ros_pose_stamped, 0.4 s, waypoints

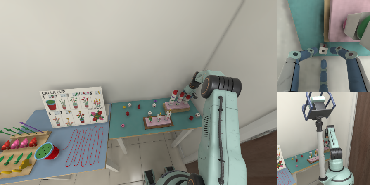R 575 -316 855, 11 2 -99, 50 86 8, 40, tips 0 -28 147, 24 14 146, -24 14 147. Base. Camera 53 199 1523, 69 -9 -72, -13 -99 0
pose: {position: {x: 0.5745, y: -0.3157, z: 0.8551}, orientation: {x: 0.262, y: 0.964, z: 0.026, w: 0.050}}
gripper: {position: 0.0395}
thumb: {thumb_x: 0.0000, thumb_y: -0.0277, thumb_z: 0.1468}
index: {index_x: 0.0241, index_y: 0.0138, index_z: 0.1465}
middle: {middle_x: -0.0242, middle_y: 0.0136, middle_z: 0.1469}
base: {forward: 0.0000, left: 0.0000, turn_left: 0.000}

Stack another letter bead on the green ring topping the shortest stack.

pose: {position: {x: 0.5765, y: -0.3147, z: 0.8242}, orientation: {x: 0.259, y: 0.964, z: 0.026, w: 0.052}}
gripper: {position: 0.0397}
thumb: {thumb_x: 0.0000, thumb_y: -0.0278, thumb_z: 0.1467}
index: {index_x: 0.0242, index_y: 0.0139, index_z: 0.1464}
middle: {middle_x: -0.0244, middle_y: 0.0136, middle_z: 0.1468}
base: {forward: -0.0002, left: -0.0002, turn_left: 0.000}
